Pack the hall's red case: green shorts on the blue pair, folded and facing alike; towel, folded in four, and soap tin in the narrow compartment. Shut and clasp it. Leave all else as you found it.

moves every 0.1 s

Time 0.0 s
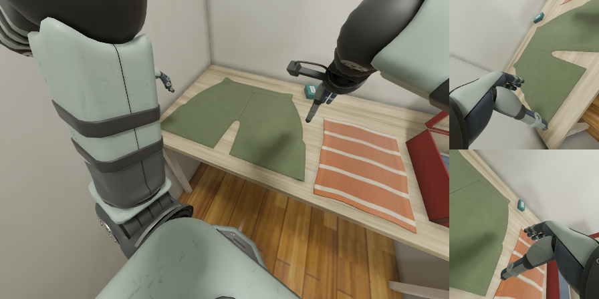C555 R563565326501600499559500581081t513490603i518589604m503590605r489590602e563510240 L452569346500600500440500420081t513510603i518411604m503411605r489410602e475501286 E536555

R500499498 L500499499
E492499
E472496
E442491
E409486
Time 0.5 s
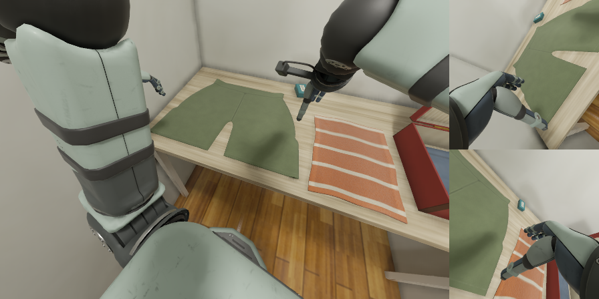C555 R554565331501600499552500586081t513490603i518589604m503590605r489590602e562510245 L442569341500600500448500415081t513510603i518411604m503411605r489410602e470501283 E531554

R501500499 E379481
L501499498 E356478
E343475
E340475
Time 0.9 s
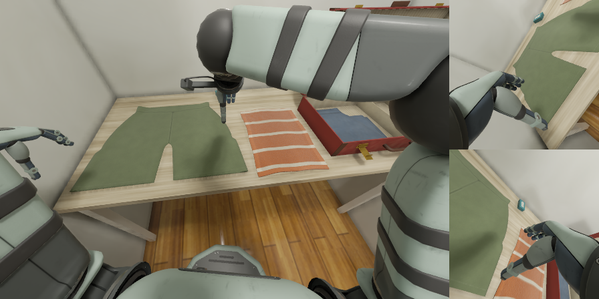C550 R492567342501600500500500600081t513490603i518589604m503590605r489590602e544512273 L392571292500600500499500400081t513510603i518411604m503411605r489410602e446503258 E499550

E348476
E365479
R501499499 E392483
E425489
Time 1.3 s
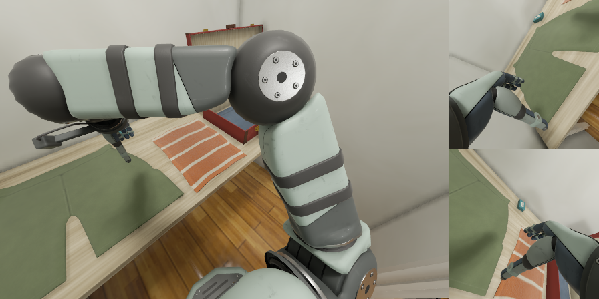C544 R429569316501600500444500583081t513490603i518589604m503590605r489590602e510514288 L374574218500600500556500417081t513510603i518411604m503411605r489410602e438506220 E465544

hold
hold
hold
hold
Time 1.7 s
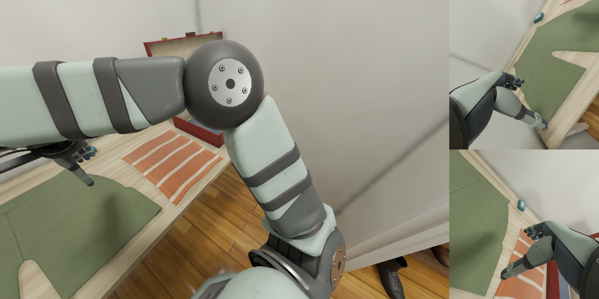C543 R417570304501600501432500574081t513490603i518589604m503590605r489590602e501515288 L376574200500600500567500426081t513510603i518411604m503411605r489410602e439506211 E457543

hold
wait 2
Re498503504
Re495507510
R501499500e493511515
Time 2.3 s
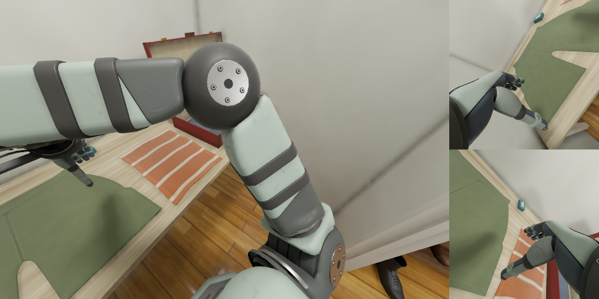C543 R417570304501600501432500573081t513490603i518589604m503590605r489590602e501516290 L376574200500600500567500426081t513510603i518411604m503411605r489410602e439506211 E457543

Re492513516
Re491514515
R502499500e492513512
Re495509507
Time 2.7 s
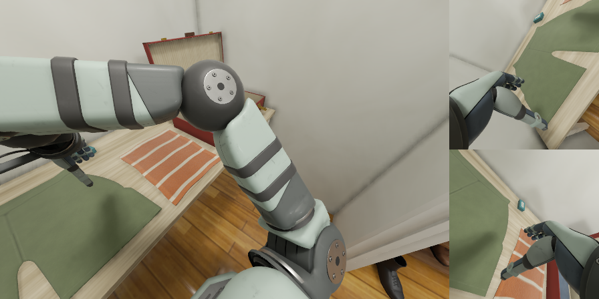C543 R417570304501600500432501573081t513490603i518589604m503590605r489590602e497521296 L376574200500600500567500426081t513510603i518411604m503411605r489410602e439506211 E457543

hold
hold
R516498515500503501500e515493507
R531497530500506501500e532485512
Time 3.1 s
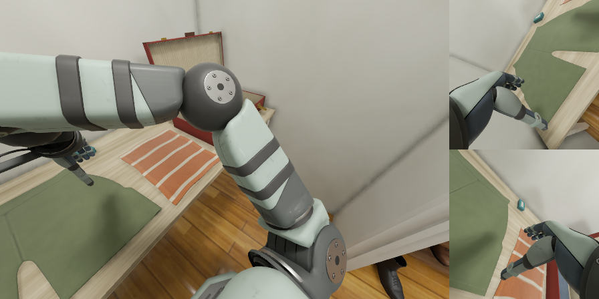C543 R419570306501600501433500574081t513490603i518589604m503590605r489590602e499521298 L377574200500600500567500426081t513510603i518411604m503411605r489410602e440506211 E457543

R541496538500508500500e540482511
R541497538500508500500e538484505
R539497537500508500500e536487503
R538496536500508500500e533492507
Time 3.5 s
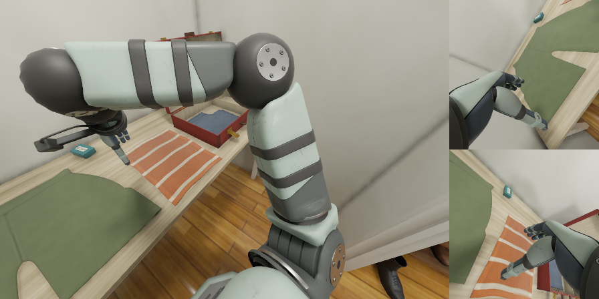C543 R433569320500600501441500581081t513490603i518589604m503590605r489590602e515514300 L376574200500600500567500426081t513510603i518411604m503411605r489410602e439506210 E457543

R539496537500508500500
R539497538500508500500
R539497538500508500500
R539496537500508500500
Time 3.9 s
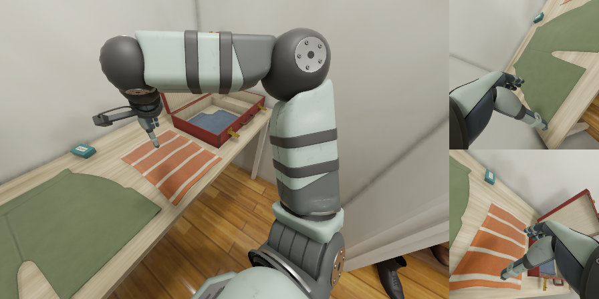C543 R450567337500600500452500588081t513490603i518589604m503590605r489590602e528514305 L376574200500600500567500426081t513510603i518411604m503411605r489410602e439506210 E457543

R538496537500508500500
R538496537501508500500
R538497537501508500500e521503504
R538497537500508500500e520503502
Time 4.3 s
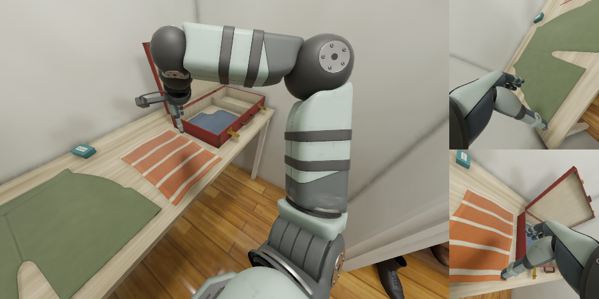C543 R464566351500600501461499592081t513490603i518589604m503590605r489590602e539516309 L376574200500600500567500426081t513510603i518411604m503411605r489410602e439506210 E457543

R538496536500508500500
R538496537500508500500
R538496537500508500500
R538497537500508500500
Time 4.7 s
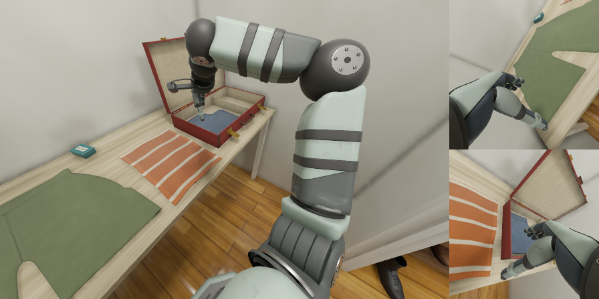C543 R482564369500600500473500596081t513490603i518589604m503590605r489590602e546518310 L376574200500600500567500426081t513510603i518411604m503411605r489410602e439506210 E457543

R538497537501508500500
R537496537501508500500
R537496537500508500500
R537496537500508500500
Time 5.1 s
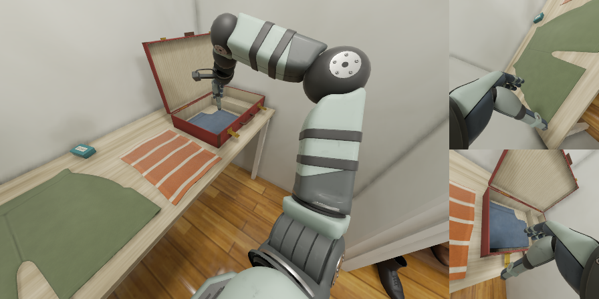C543 R498562384500600500484500599081t513490603i518589604m503590605r489590602e548520313 L376574200500600500567500426081t513510603i518411604m503411605r489410602e439506210 E457543

R538497537500508500500
R538497537501508500500
R538497537500509500500
R536497534500508500500
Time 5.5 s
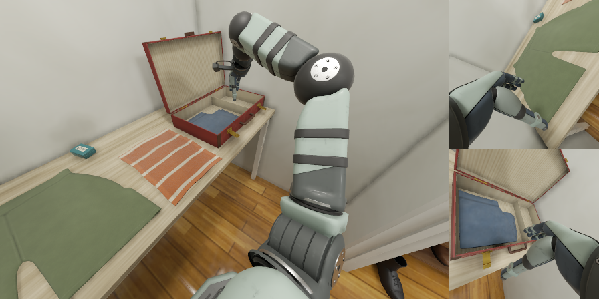C543 R512561398500600501495499600081t513490603i518589604m503590605r489590602e545523316 L376574200500600500567500426081t513510603i518411604m503411605r489410602e439506210 E457543

R523497521501505500500
R509498507
hold
hold
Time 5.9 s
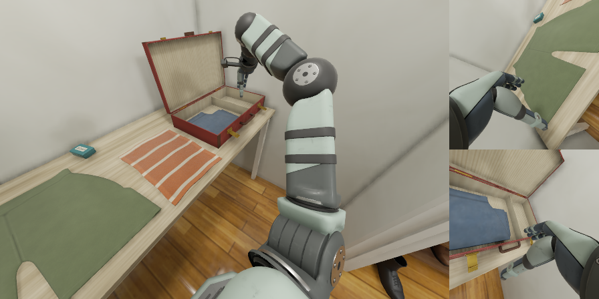C543 R520561405500600501501499600081t513490603i518589604m503590605r489590602e542525318 L376574199500600500567500426081t513510603i518411604m503411605r489410602e439506210 E457543

hold
hold
hold
R500499498
hold
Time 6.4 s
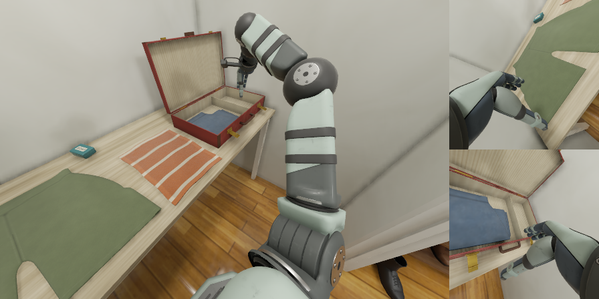C543 R519561405500600501501499600081t513490603i518589604m503590605r489590602e542525318 L376574199500600500567500426081t513510603i518411604m503411605r489410602e439506210 E457543

R500499498
hold
hold
R490504496500493500500t500503501i500497501m500497500r500497500
R479509494500485500500t500507501i500493501m500493500r500493500
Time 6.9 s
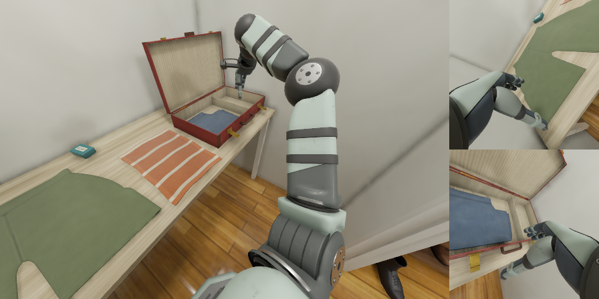C543 R516562405500600501494499600081t513491604i518588605m503588605r490588602e543525318 L376574200500600500567500426081t513510603i518411604m503411605r489410602e439506210 E457543

R473511493500481500500t500510501i500490501m500490500r500490500
R473510493500481500500t500511500i500489500m500489500r500489500
R474511493500481500500t500511500i500490500m500489500r500489500
R474511493500481500500t500511500i500490500m500489500r500489500
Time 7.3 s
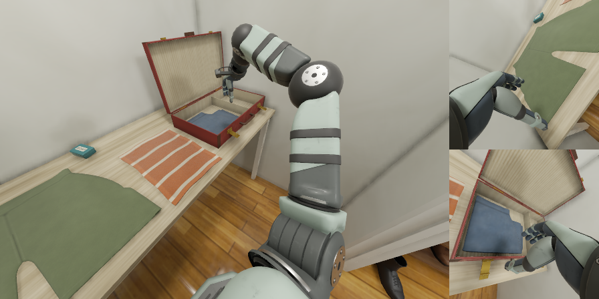C543 R505567402500600500467500594058t513504604i518574605m503575605r490575602e546526319 L376574200500600500567500426081t513510603i518411604m503411605r489410602e439506210 E457543

R474511493500481501500t500510500i500495500m500496500r500494500
R474511493500481501500t500501500i500500499r500499500e500509508
R474511493500481501500t500501500i500499500m500498500r500499500e497509508
R475511493500482500500t500508500i500495500m500497500r500498500e494508507
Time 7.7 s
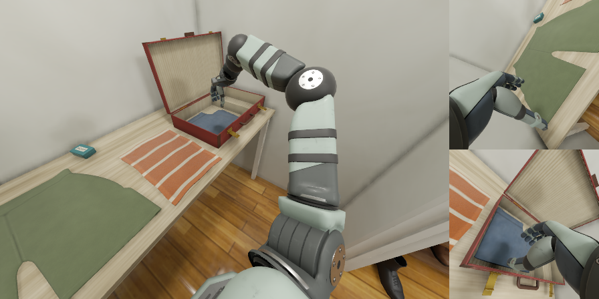C543 R494572400500600500443500582050t513509605i518571605m503571605r490571602e546529322 L376574199500600500567500426081t513510603i518411604m503411605r489410602e439506210 E457543

R475511493500482500500t501522496i500487499m500493499
R474510493500481500500t499500500i500499500m500498500
R474511494500481500500t500494500
R474511494501481501500
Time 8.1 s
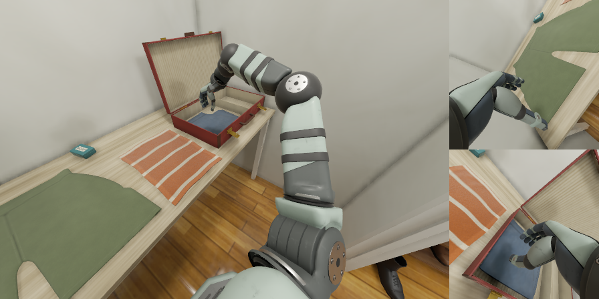C543 R483577398501600500423501564041t512514604i518567605m503568605r490569602e541532324 L376574199500600500567500426081t513510603i518411604m503411605r489410602e439506210 E457543

R474511493500481501500
R475511493500482500500
R475511494500482500500
R474511494500482500500t500499500
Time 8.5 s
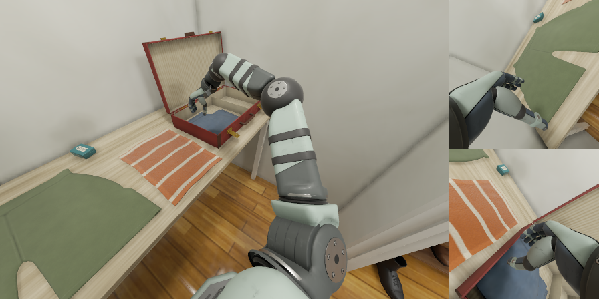C543 R473582396501600500409501541045t513511604i518569605m503568605r490569602e534536327 L376574199500600500567500426081t513510603i518411604m503411605r489410602e439506210 E457543

R475511494500482501500
R477510494500483501500
R485506496500489500500
R495502497500495500500
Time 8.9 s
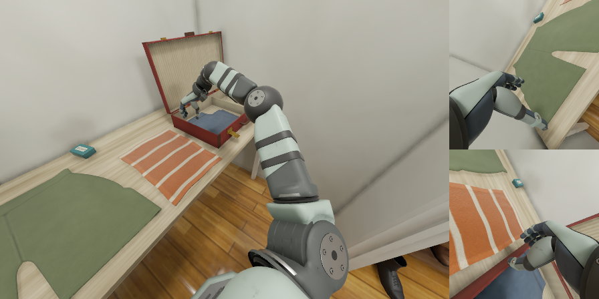C543 R464586394501600500402501522046t513510604i518569605m503568605r490569602e526541329 L376574199500600500567500426081t513510603i518411604m503411605r489410602e439506210 E457543

hold
R502499499
hold
hold
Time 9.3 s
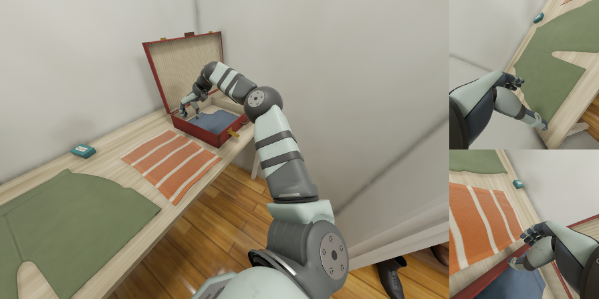C543 R464586394500600500402500521046t513510604i518569605m503568605r490569602e525541329 L376574199500600500567500426081t513510603i518411604m503411605r489410602e439506210 E457543

hold
L500500500
L499501501
L498503504501500499500
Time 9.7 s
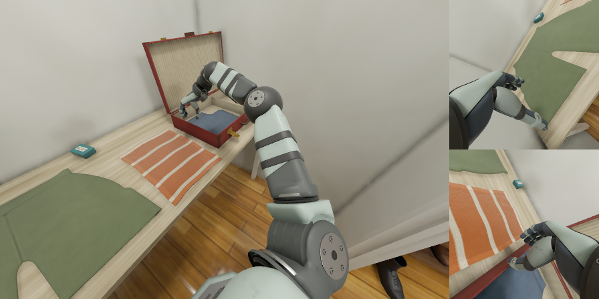C543 R464586394500600500402500522046t513510604i518569605m503568605r490569602e525541329 L376574200500600500567500426081t513510603i518411604m503411605r489410602e439506210 E457543

L496506508501499497500e498501499
L494507512501499496500e498501499
L494508515501499496500e497501500
L493510519502499496500e496501501
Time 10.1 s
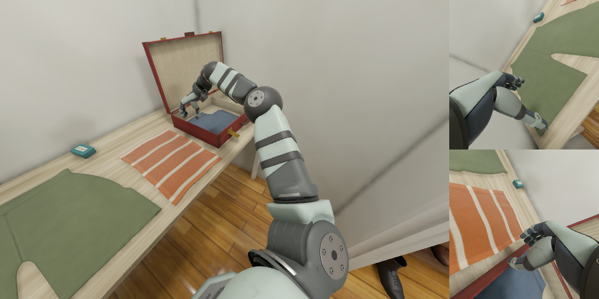C543 R464586394500600500402500522046t513510604i518569605m503568605r490569602e525541329 L374578206506600501568497427081t513510603i518411604m503411605r489410602e438506210 E457543

L493511523502499496500e495501500
L492512527502499495500e495502500
L493513531502499495500e495502500
L493513536502498494500e494502501
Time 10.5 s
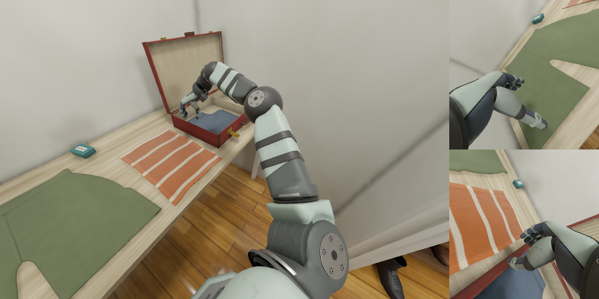C543 R464586394500600500402500522046t513510604i518569605m503568605r490569602e526541329 L371583218514599504569494428081t513510603i518411604m503411605r489410602e436507210 E457543

L495513540503498494500e495502501
L497513543502498495500e495503502
L499513546502498496500e496503503
L502513548500498496500e496502505
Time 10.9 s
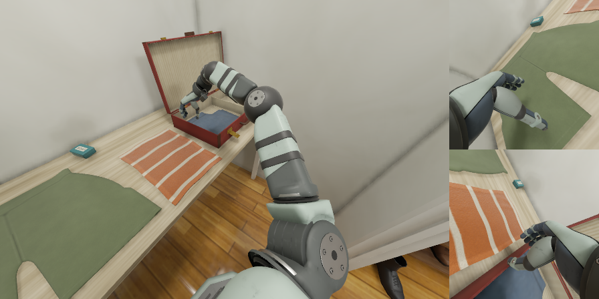C543 R464586394500600500402500522046t513510604i518569605m503568605r490569602e526541329 L370589237521597507570490430081t513510603i518411604m503411605r489410602e435508210 E457543

L504515548499497497500e497503506
L507516548497497498500e498503508
L511516547495497499500e499504510
L515515545494497500500e501503512
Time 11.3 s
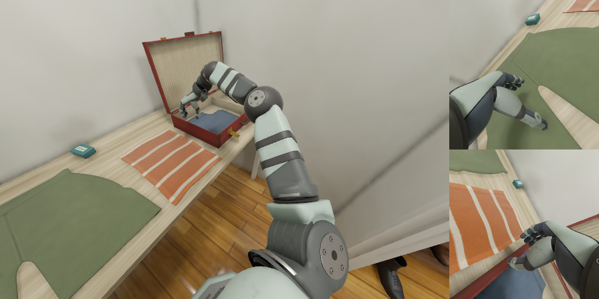C543 R464586394500600500402500522046t513510604i518569605m503568605r490569602e526541329 L373595254524597503573484433081t513510603i518411604m503411605r489410602e434509213 E457543

L518515543493496502500e502504513
L521513541493496503500e502504513
L524510540494496504500e503504513
L528508538495496504500e503504513
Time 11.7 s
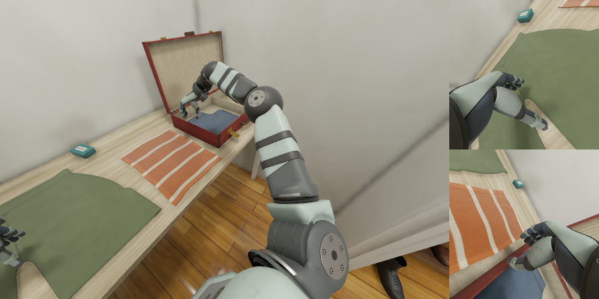C543 R464586394500600500402500522046t513510604i518569605m503568605r490569602e526541329 L383601273520598494577480440081t513510603i518411604m503411605r489410602e436510218 E457543

L531505536495495505500e503504513
L533502533496495505500e504504512
L535498530498496506500e505504511
L536496526499496506500e505503510
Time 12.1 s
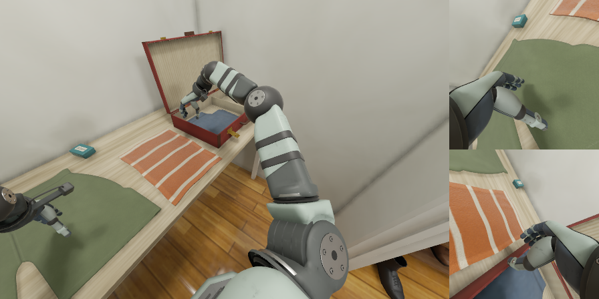C543 R464586394500600499402500522046t513510604i518569605m503568605r490569602e526541328 L396602287513599491583484446081t513510603i518411604m503411605r489410602e438511222 E457543

L536493522500496505500e504503510
L536492518501496505500e504503509
L535490515502496505500e504503508
L534489512502496504500e504503508
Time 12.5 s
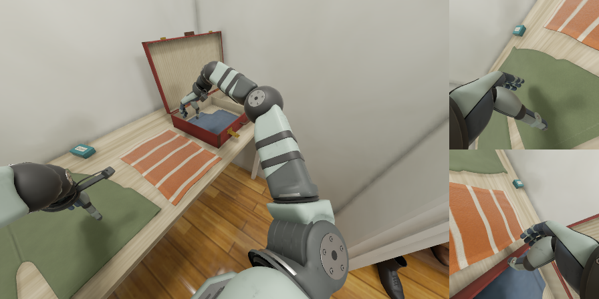C543 R464586394500600499402500522046t513510604i518569605m503568605r490569602e526541328 L411599295507600493587491451081t513510603i518411604m503411605r489410602e440512225 E457543

L532488509502496504500e504503507
L530488506502496503500e504503507
L527488504503497503500e503502506
L524489502503497502500e503502505
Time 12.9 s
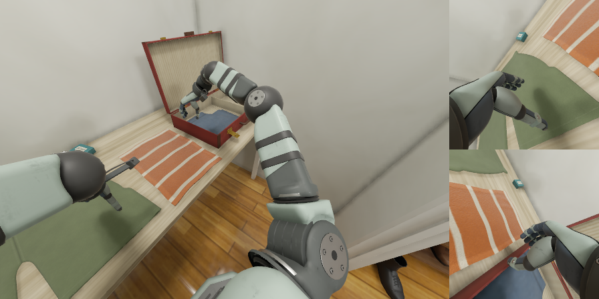C543 R464586394500600499402500522046t513510604i518569605m503568605r490569602e525541328 L423594298502600497589496455081t513510603i518411604m503411605r489410602e442512227 E457543

L520490500502498502500e503502505
L517491500502498502500e502502504
L514492499502498501500e502501504
L511494499e501501503
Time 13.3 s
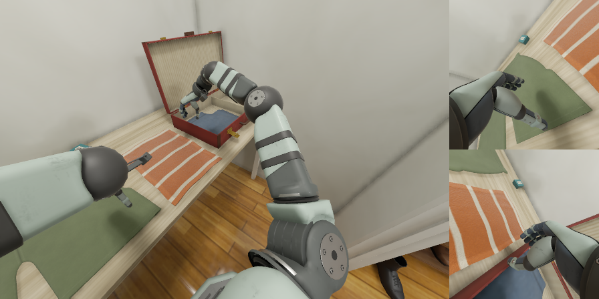C543 R464586394500600499402500522046t513510604i518569605m503568605r490569602e525541328 L430591298501600499591499458081t513510603i518411604m503411605r489410602e443512228 E457543

L507495498501499501500e501501503
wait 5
L500499498
hold
hold
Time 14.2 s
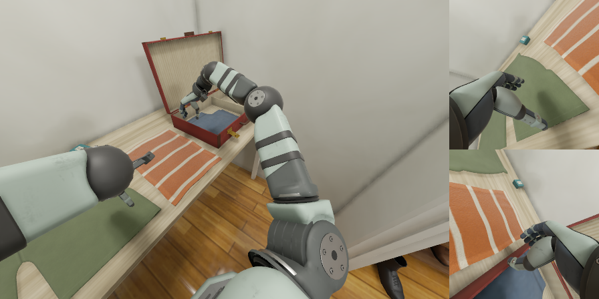C543 R464586394500600499402500522046t513510604i518569605m503568605r490569602e525541329 L431590298500600500591500458081t513510603i518411604m503411605r489410602e443512228 E457543

L500499498
B501500504
B504501511
B507502522
B510503532
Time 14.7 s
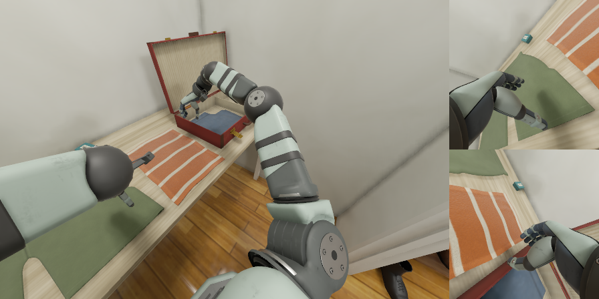C543 R464586394500600500402500522046t513510604i518569605m503568605r490569602e524541329 L431590298499600500591501458081t513510603i518411604m503411605r489410602e442512228 E457543

B512503542
B515504550
B518505558
B520506565
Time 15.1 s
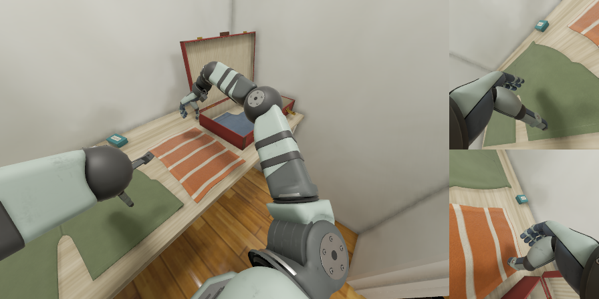C543 R464586394500600499402500522046t513510604i518569605m503568605r490569602e525541329 L431590298500600500591500459081t513510603i518411604m503411605r489410602e442512228 E457543

B522506572
B523507577
B524507581
B525508583
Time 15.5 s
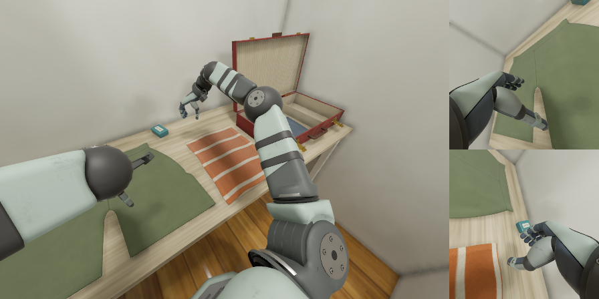C543 R464586394500600499402500522046t513510604i518569605m503568605r490569602e525541328 L431590298500600500591500458081t513510603i518411604m503411605r489410602e443512227 E457543

B526508585
B526508584
B525508584
B524507581
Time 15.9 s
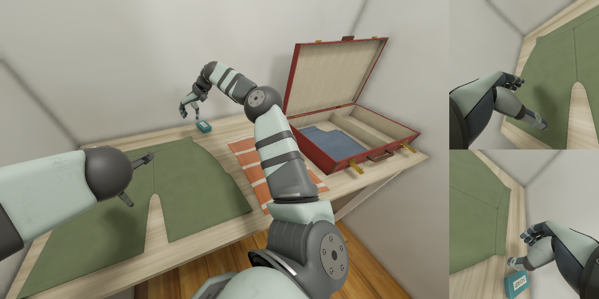C543 R464586394500600499402500522046t513510604i518569605m503568605r490569602e521541329 L431590298500600500591500458081t513510603i518411604m503411605r489410602e441512226 E457543

B523507578
B522506573
B521506567
B518505559
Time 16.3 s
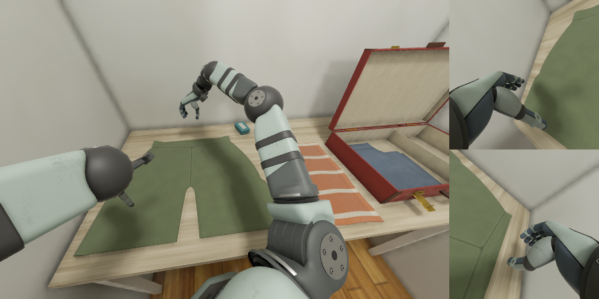C543 R464586394500600499402500522046t513510604i518569605m503568605r490569602e522541329 L431590298500600500591500458081t513510603i518411604m503411605r489410602e442512226 E457543

B516505552
B513504544
B511503534
B507502524
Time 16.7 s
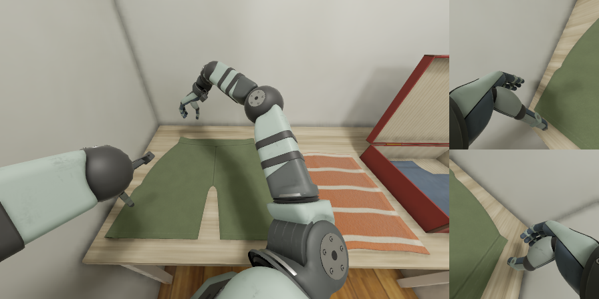C543 R465586394500600500402501522046t513510604i518569605m503568605r490569602e526541328 L431590298500600500591500458081t513510603i518411604m503411605r489410602e443512227 E457543

B504501514
hold
hold
hold
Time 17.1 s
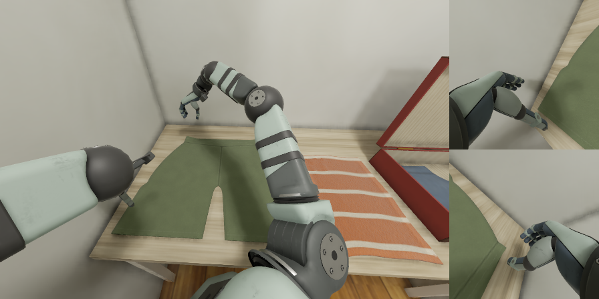C543 R465586394500600499402500522046t513510604i518569605m503568605r490569602e526541328 L431590298500600500591500458081t513510603i518411604m503411605r489410602e443512228 E457543

hold
hold
R498509499 L497509497500497500500t500498501i500502501m500503500r500503500
R497518500 L495517495500494500500t500494501i500506501m500506500r500506500
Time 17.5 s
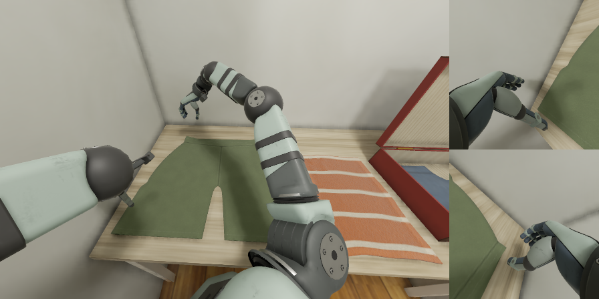C543 R464587394500600500402500522046t513510604i518569605m503568605r490569602e525542329 L431591298500600500592500460081t513510603i518411604m503411605r489410602e443513228 E457543

R495524501500499500500 L494523494500493500500t500491501i500509501m500509500r500509500
R494523501 L494522495500493500500t500489500i500511500m500511500r500510500
R495522501501499500500 L494522494500493500500t500489500i500510500m500511500r500511500
R495522500501499500500 L494522494500493500500t500489500i500511500m500512500r500512500
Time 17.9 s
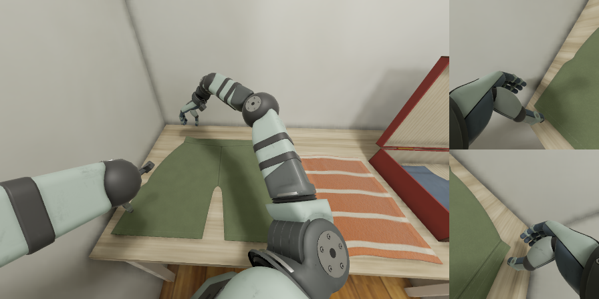C543 R462597395500600500402500520046t513510604i518569605m503568605r490569602e525546331 L428600296500600500595500469063t513498604i518424605m503423605r490422602e441516233 E457543

R495523500 L494522494500493500500t500494500i500503500m500502500r500507500
R495522501500499500500 L494521495501494500500t501481499i500510500m500505500r500505500
R497519501 L495519495501496500500t500498500i500501500m500502500r500501500
R498517499 L497516496t500494500i500504500r500502500
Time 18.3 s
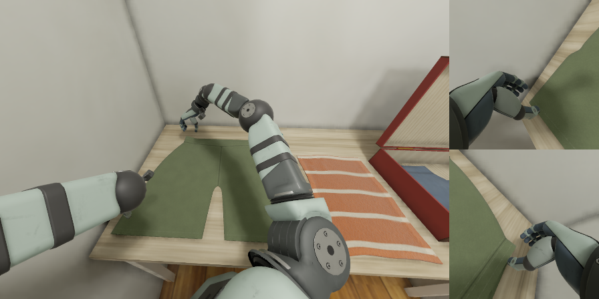C543 R460607396501600500402501519046t513510604i518569605m503568605r490569602e523551332 L426609294500600500597500477041t513484604i518433606m503429605r490430602e440520237 E457543

R499515498 L498513497t499506500i500499500m500502500r500501500
R499514499 L498513497
R498515499 L498514497
R498515499 L498514498
